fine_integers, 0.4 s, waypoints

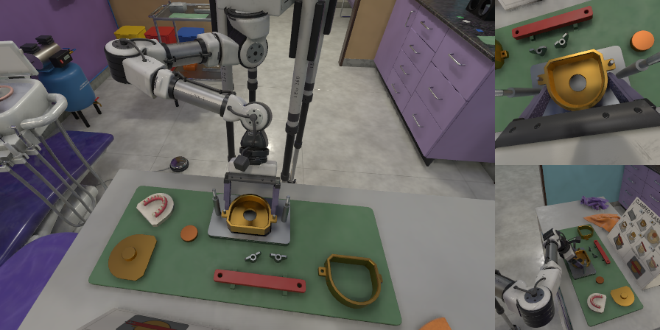R 670 202 50, 53 17 -83, 30 -95 0, 104. Base. Camera 965 336 565, -61 -29 -74, -41 91 -1
66960,20200,5039,-28907,-4483,-8837,10371,0,0,0

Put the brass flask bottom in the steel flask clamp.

66695,20299,4839,-28874,-4488,-8921,9400,0,-16,-1
